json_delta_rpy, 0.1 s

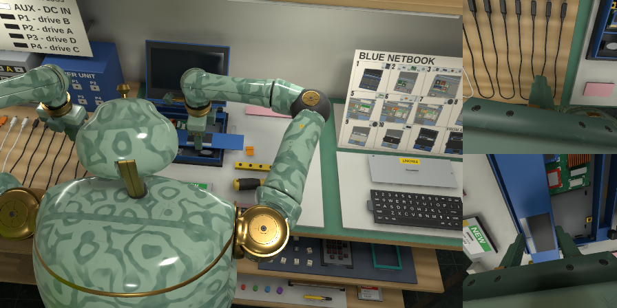R 483 -64 914, 1 -1 -100, 100 0 1, 55. L 406 268 970, 6 0 -100, -18 -98 -1, 0. Base. Camera -261 -186 1842, 60 2 -80, 8 -100 3

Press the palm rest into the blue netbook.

{"right": {"position": {"x": -4.6, "y": 17.5, "z": -3.6}, "grip": 0.41}}
